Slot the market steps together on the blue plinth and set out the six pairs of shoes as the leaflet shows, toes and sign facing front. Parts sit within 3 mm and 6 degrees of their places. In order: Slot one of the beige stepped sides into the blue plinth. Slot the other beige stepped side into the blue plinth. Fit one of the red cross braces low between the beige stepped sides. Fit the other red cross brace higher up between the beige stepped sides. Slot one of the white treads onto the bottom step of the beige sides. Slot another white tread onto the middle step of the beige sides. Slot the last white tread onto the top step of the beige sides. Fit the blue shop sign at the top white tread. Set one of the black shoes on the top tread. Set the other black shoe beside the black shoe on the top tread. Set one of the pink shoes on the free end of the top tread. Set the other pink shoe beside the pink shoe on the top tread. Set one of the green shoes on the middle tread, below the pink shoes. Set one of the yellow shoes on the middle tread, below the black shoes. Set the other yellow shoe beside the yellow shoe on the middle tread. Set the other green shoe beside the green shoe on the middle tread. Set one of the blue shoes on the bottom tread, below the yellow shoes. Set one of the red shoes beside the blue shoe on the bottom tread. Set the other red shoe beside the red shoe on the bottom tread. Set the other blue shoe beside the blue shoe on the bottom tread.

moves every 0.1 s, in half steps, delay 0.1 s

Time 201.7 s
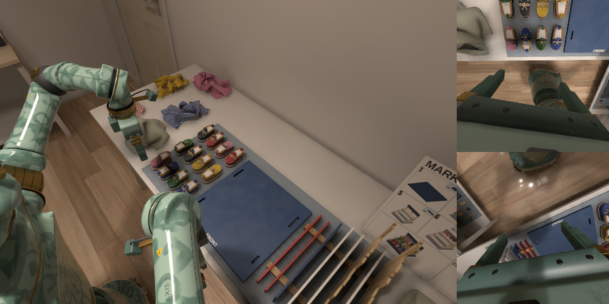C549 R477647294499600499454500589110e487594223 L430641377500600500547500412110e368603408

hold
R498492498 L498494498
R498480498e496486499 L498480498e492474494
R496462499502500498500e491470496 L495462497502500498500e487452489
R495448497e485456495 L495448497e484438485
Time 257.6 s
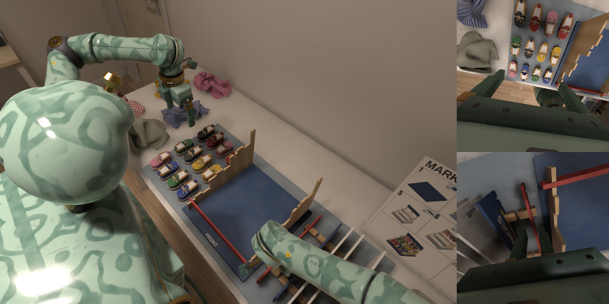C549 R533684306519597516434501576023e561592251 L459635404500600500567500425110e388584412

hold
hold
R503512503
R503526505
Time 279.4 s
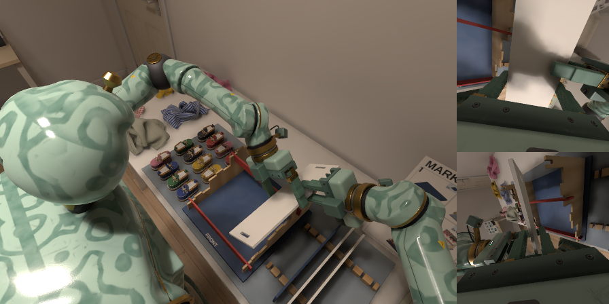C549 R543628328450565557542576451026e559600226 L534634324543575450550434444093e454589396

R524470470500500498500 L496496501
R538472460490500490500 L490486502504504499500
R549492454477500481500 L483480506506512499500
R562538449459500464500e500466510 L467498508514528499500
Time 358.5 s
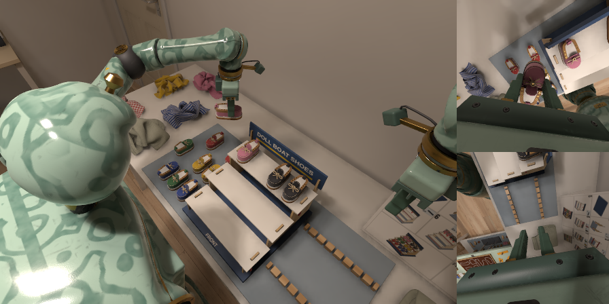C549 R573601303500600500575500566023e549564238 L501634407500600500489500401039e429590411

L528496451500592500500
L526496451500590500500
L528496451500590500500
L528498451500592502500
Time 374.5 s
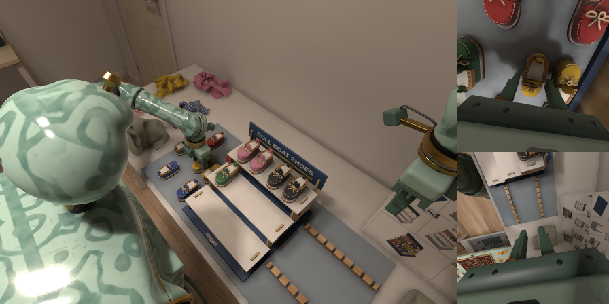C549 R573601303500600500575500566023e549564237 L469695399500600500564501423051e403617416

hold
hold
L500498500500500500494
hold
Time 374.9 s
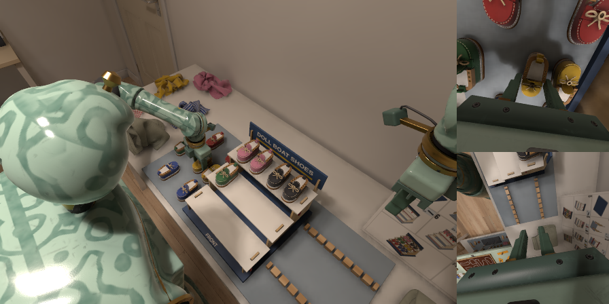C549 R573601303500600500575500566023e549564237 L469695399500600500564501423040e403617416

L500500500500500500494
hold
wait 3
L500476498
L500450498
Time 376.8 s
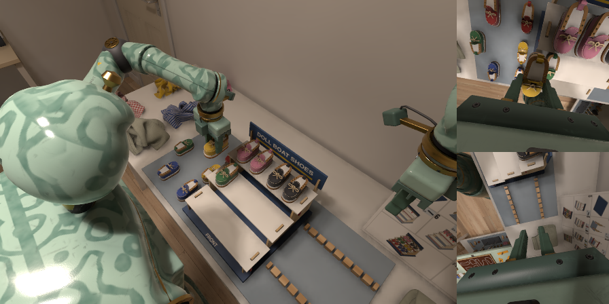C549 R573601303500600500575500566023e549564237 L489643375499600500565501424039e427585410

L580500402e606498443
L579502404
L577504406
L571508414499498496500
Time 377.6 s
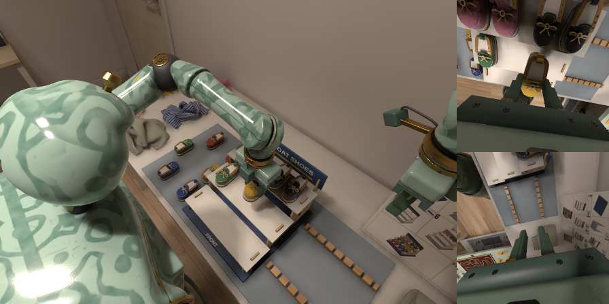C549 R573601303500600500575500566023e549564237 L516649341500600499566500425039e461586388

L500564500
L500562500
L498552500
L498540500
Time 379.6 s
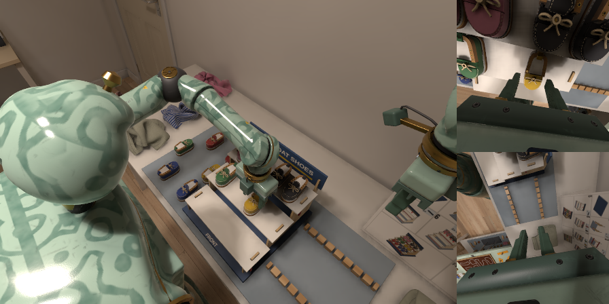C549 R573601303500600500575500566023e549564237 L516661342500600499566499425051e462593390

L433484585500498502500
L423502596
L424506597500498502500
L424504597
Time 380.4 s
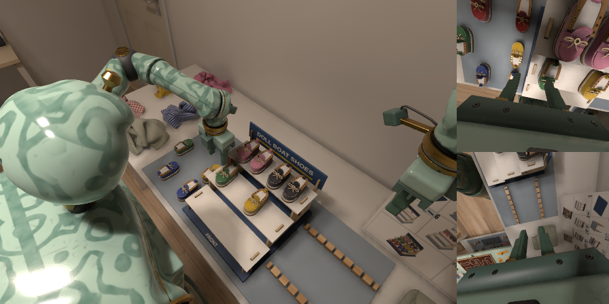C549 R573601303499600500575500566023e549564237 L487656379500600499568499427050e424593413

L423504596502498502500e394522514
L423506596e397516505
L424510597500498502500
L426518597
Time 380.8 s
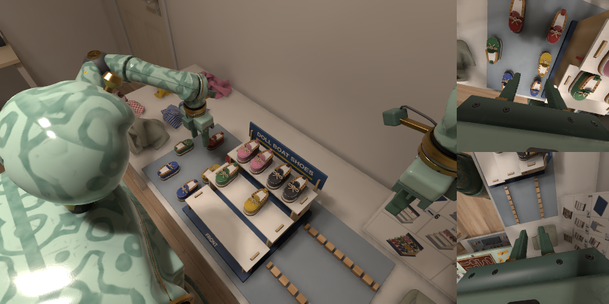C549 R573601303499600500575500566023e549564237 L471657399500600500569500428050e401597416

L429532592502498500500
L437554582502498500500
L448576567
L465586545502498502500
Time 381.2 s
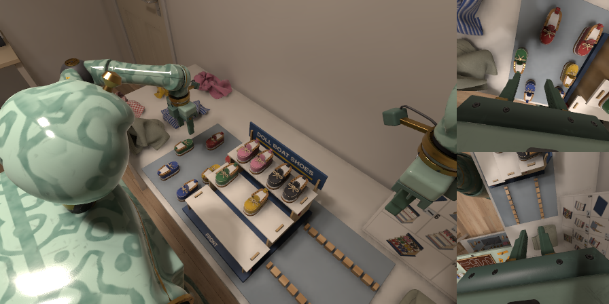C549 R573601303500600500575500566023e549564237 L458663417500600500570500428050e385603414

L481584525
L494566510
L498544502
L500520500
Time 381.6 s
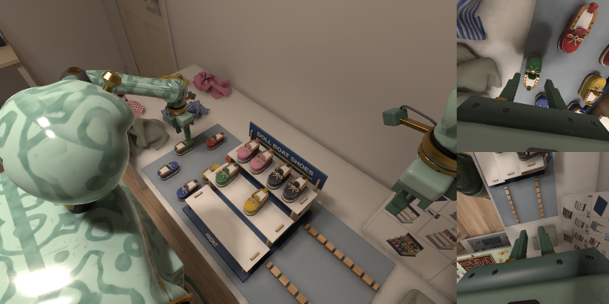C549 R573601303500600500575500566023e549564237 L451681425499600500570501429050e383609414

L500506498
hold
hold
hold
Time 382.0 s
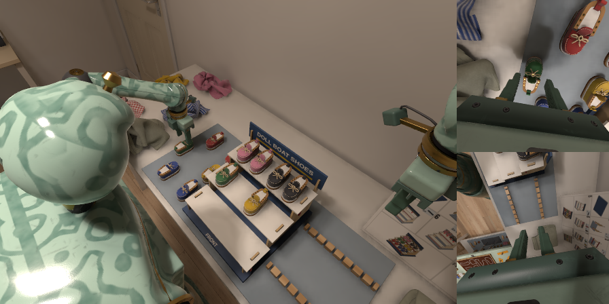C549 R573601303500600500575500566023e549564237 L451684425499600501570501429050e383610414

L500512498
L500526498
L500536498
L498536500
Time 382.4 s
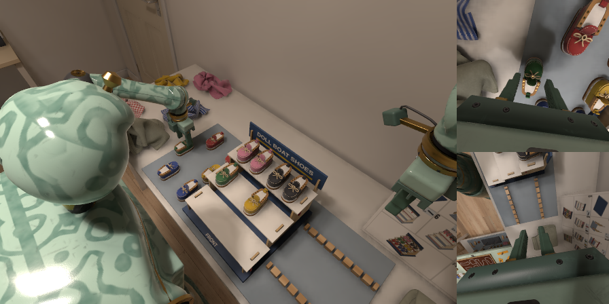C549 R573601303500600500575500566023e549564237 L451688425499600501570501429050e383611414

L498532500500500500500
L500524498
L500514500
hold
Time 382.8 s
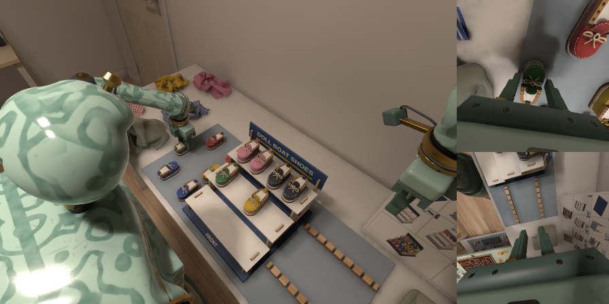C549 R573601303500600500575500566023e549564237 L451694425499600501570501429050e385613414

hold
L500498498500500500494
hold
L500498500500500500494
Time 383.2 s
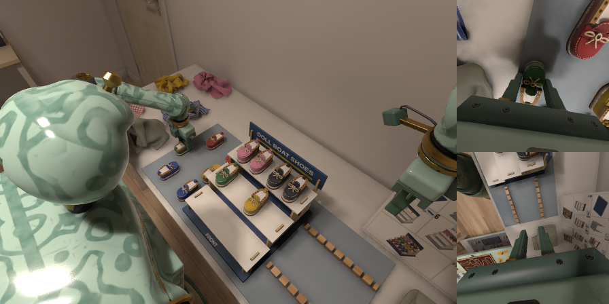C549 R573601303500600500575500566023e549564237 L451695425499600501570501429044e385613414

hold
L500498498500500500494
hold
hold
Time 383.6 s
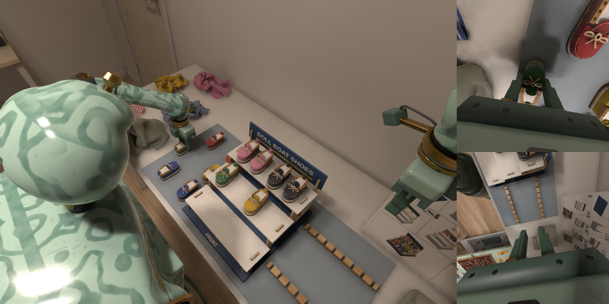C549 R573601303500600500575500566023e549564237 L451694425499600501570501429039e385613414

L498500500
hold
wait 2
L500476500
L500448498
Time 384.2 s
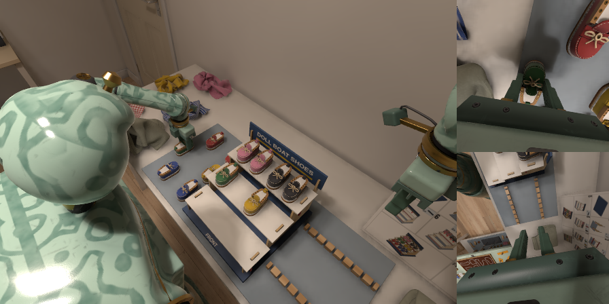C549 R573601303500600500575500566023e549564237 L451695425499600501570501429039e385613414

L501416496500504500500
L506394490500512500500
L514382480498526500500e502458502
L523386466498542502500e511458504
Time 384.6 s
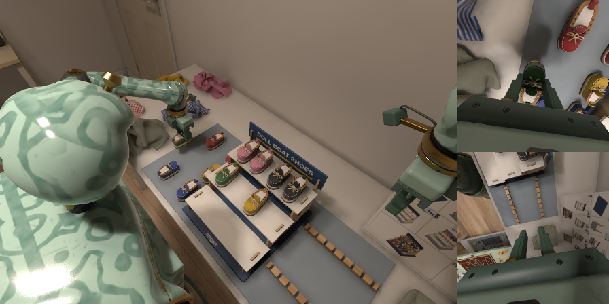C549 R573601303500600500575500566023e549564237 L452679424499600501568501426039e382608414

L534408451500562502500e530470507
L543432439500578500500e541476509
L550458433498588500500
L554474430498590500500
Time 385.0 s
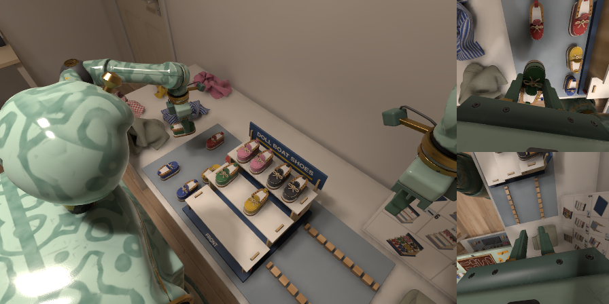C549 R573601303500600500575500566023e549564237 L459659415499600501532501405039e387601415

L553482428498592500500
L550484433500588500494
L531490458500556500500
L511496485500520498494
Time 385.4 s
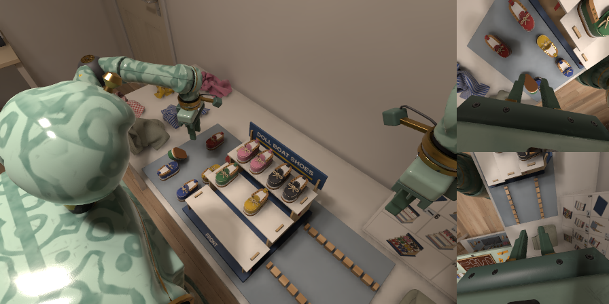C549 R573601303500600500575500566023e549564238 L470654400499600500466500406027e400600417

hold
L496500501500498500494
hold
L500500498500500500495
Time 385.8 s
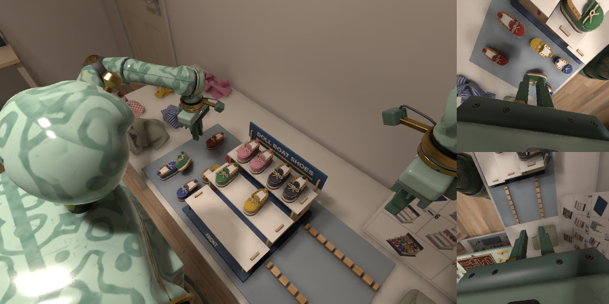C549 R573601303500600500575500566023e549564238 L471654399500600500457500410016e402600417

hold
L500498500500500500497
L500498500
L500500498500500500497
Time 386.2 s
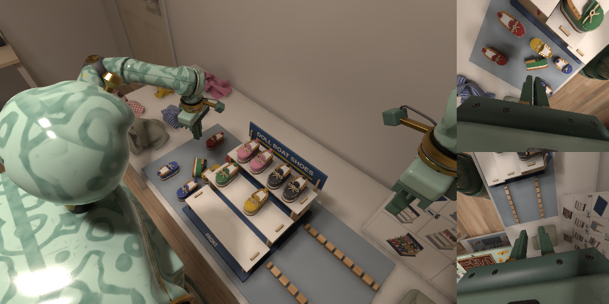C549 R573601303500600500575500566023e549564237 L471654398499600500457500410005e402600417

hold
L498498500500500500540
L502494500500494500540
L505488497500484500540
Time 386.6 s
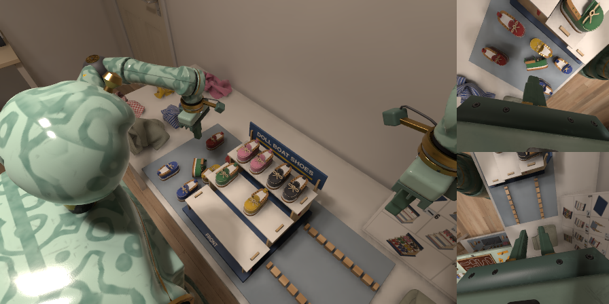C549 R573601303500600500575500566023e549564237 L471654398499600500457500410009e402600417

L509494494498468498513
L514510491496452499500
L520524487496436499500
L526532486493424497500
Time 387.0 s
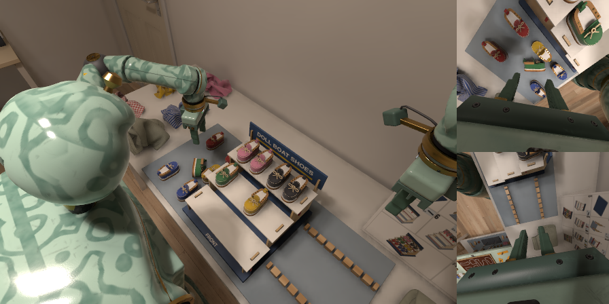C549 R573601303500600500575500566023e549564237 L473654397500600499478499402052e404599417

L527534485493418497500
L527536485493416497500
L526550488495422497500
L524570488495428497500
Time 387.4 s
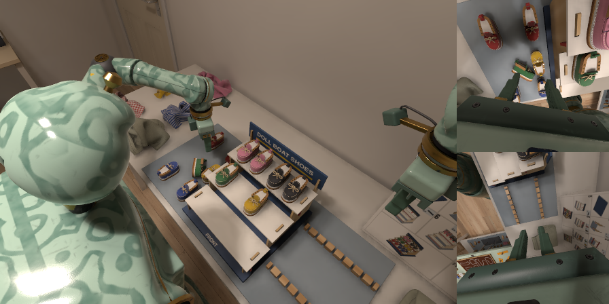C549 R573601303500600500575500566023e549564237 L478660395502600495529495404052e409600417

L517580492496448499500
L509580496498472498500
L503566497500488498500
L502546498
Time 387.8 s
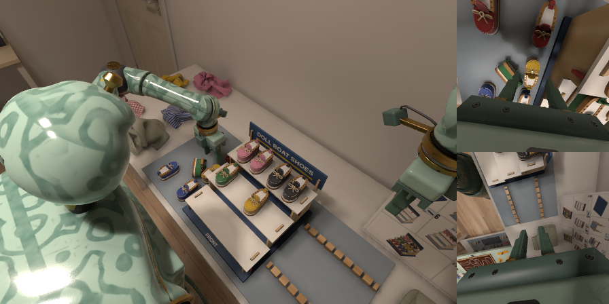C549 R573601303500600500575500566023e549564237 L483678392505600494569492428052e413607416

L500524498
L500508498
hold
hold
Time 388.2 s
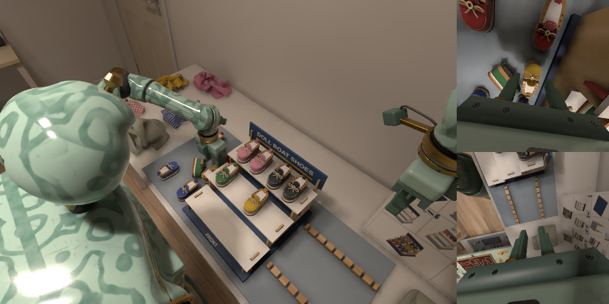C549 R573601303500600500575500566023e549564237 L483684392506600494570491429052e413610416

hold
L500512500
L500528498
L502536498
L502536498
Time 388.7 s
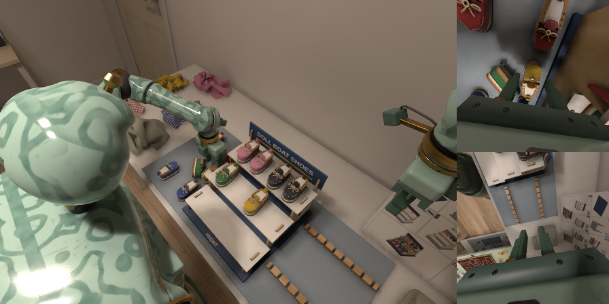C549 R573601303500600500575500566023e549564237 L483687392506600494570492429052e414612416

L502532498
L502526498
hold
hold
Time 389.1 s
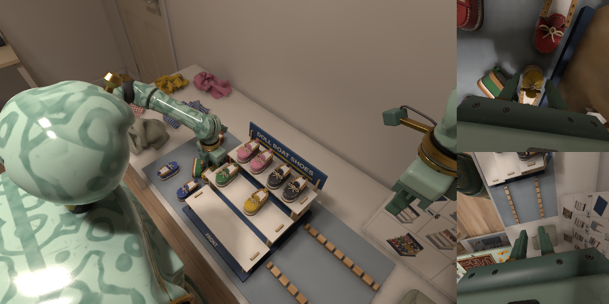C549 R573601303500600500575500566023e549564237 L484694392506600494570492429052e415616415

hold
L500500498502500500494
hold
hold
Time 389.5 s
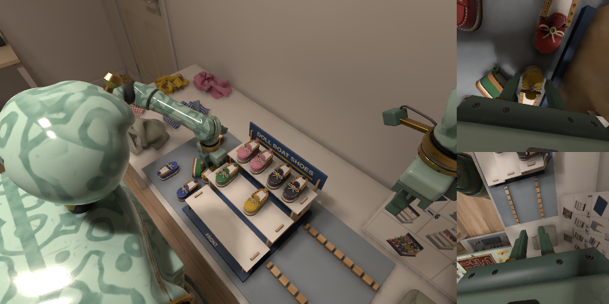C549 R573601303500600500575500566023e549564237 L484695392506600494570492429050e415616415

L498498500500500500494
hold
L500498500500500500494
hold
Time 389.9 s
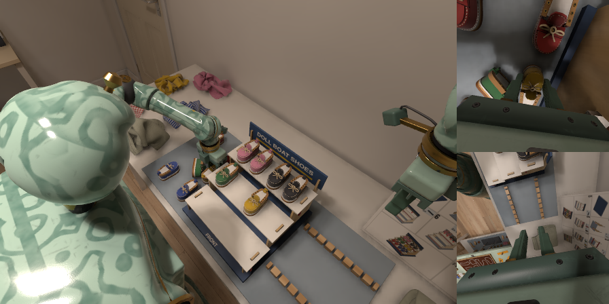C549 R573601303500600500575500566023e549564237 L484695392506600495570492429040e415616415

hold
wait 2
L498480500
L496458501
L494442501
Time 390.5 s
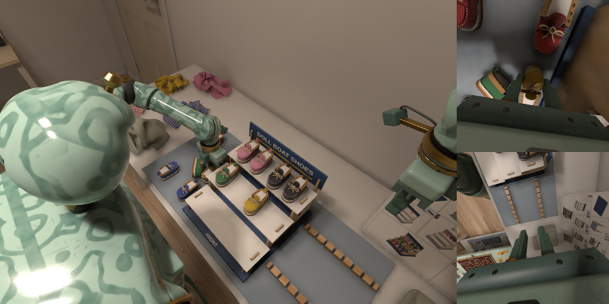C549 R573601303500600500575500566023e549564237 L484693392506600495570492429040e415616415

L494436501
L497430503
L498422500498504500500
L501404494500510500500
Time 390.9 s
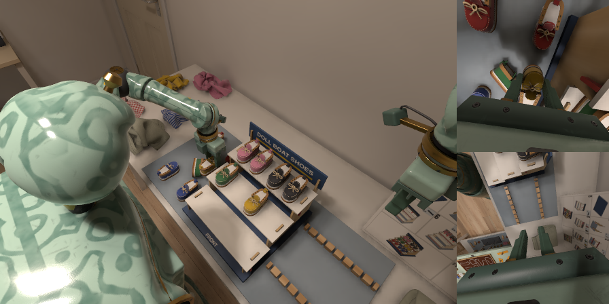C549 R573601303500600500575500566023e549564237 L483680392506600495570492429040e413608416

L505388485500518500500
L514390472500536502500
L525402457500556502500
L533432447500572502500
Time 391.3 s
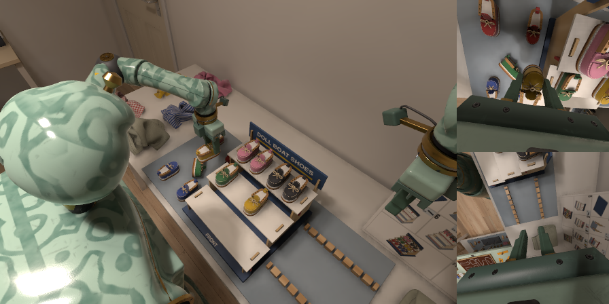C549 R573601303500600500575500566023e549564237 L485658389506600494558491419040e413597416

L538462440500582500500
L539482436500588500500
L539492436500588500500
L539496438500588500500
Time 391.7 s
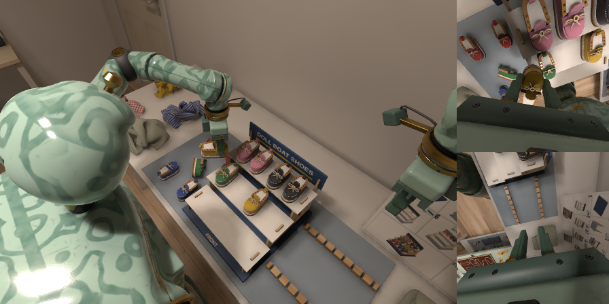C549 R573601303500600500575500566023e549564237 L492648377501600492504492400040e427593412

L539494438500588500500
L537494438500588500500
L537494438500586498500
L539494438500588498500
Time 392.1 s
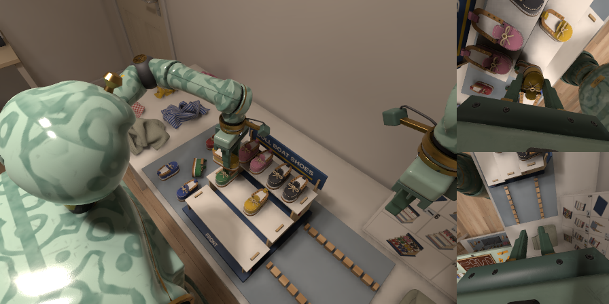C549 R573601303500600500575500566023e549564238 L501647364495600493443491419040e442596406

L540492440500590500500
L538494440500588500500e566524448
L540494440500586500500e561526445
L540494440500588500500e560522439
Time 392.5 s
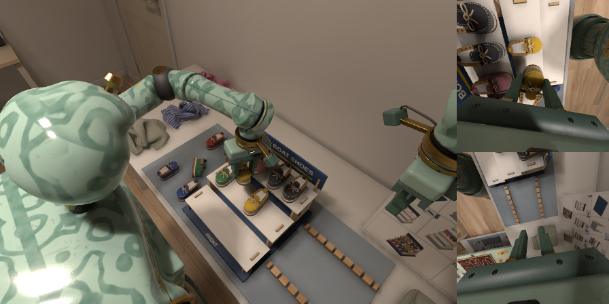C549 R573601303500600500575500566023e549564237 L509646351492600496405491471040e457600396

L540494440502588500500e555518436
L540494440502588500500
L540494442500586500500e544508434
L535498447500576498500e533498445
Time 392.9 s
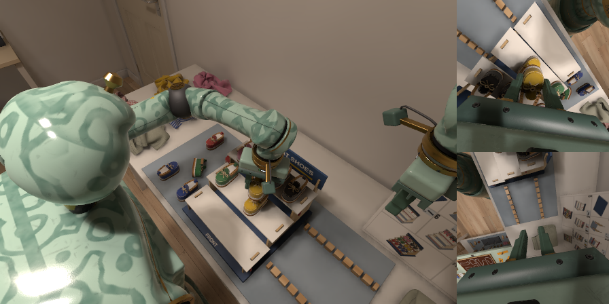C549 R573601303500600500575500566023e549564238 L518645338491600502407490535040e469604382

L529504456500562498500e523500456
L517526474500540498500
L508550490500518498500
L502560500
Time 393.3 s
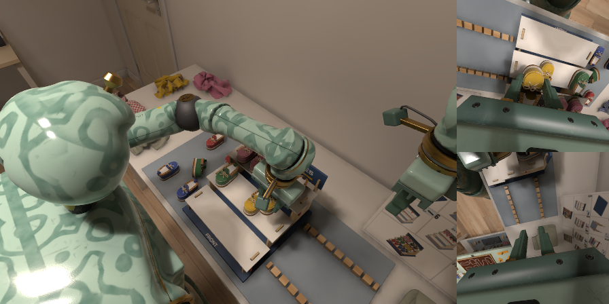C549 R573601303500600500575500566023e549564237 L524647329493600506432491572040e475605372

L500560500
L500560500
L500560500
L500552500500500500500
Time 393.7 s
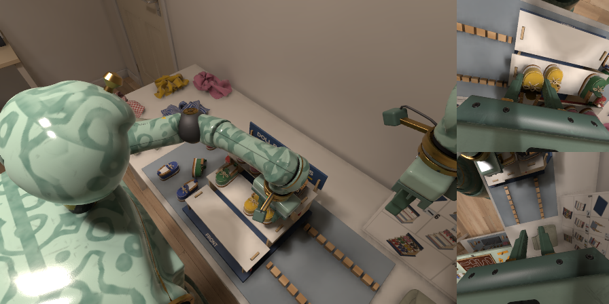C549 R573601303500600500575500566023e549564237 L525660329493600506433491574040e474616372

L498540500
L498520498
hold
hold
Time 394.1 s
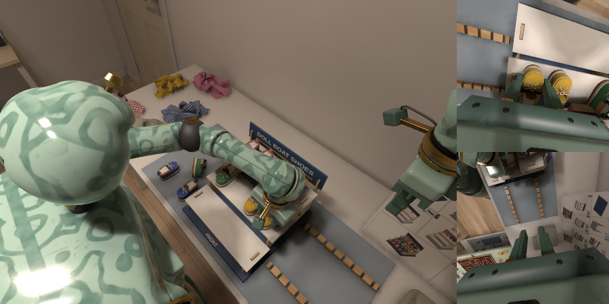C549 R573601303500600500575500566023e549564237 L525668329494600506433492574040e473623371

hold
hold
L498502500500500500511
hold
hold
